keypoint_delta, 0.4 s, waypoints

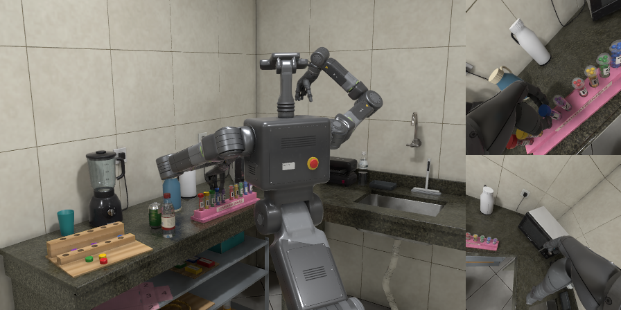R 339 142 2079, 0 100 0, -40 0 92, 96, tips 15 -12 123, 21 106 124, 4 106 125, -13 107 122, -28 104 102. L -81 561 1979, 0 100 0, 63 0 -77, 23, tips 14 -28 124, 24 -66 125, 6 -66 125, -10 -43 56, -22 -42 51. Base. Camera 681, 0 19 98, 100 1 0

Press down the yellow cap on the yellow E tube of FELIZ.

R500500500500500500500500500 L499484499506499494495499508t500504500i500495500m500496500r500502504l500501502 B500500500
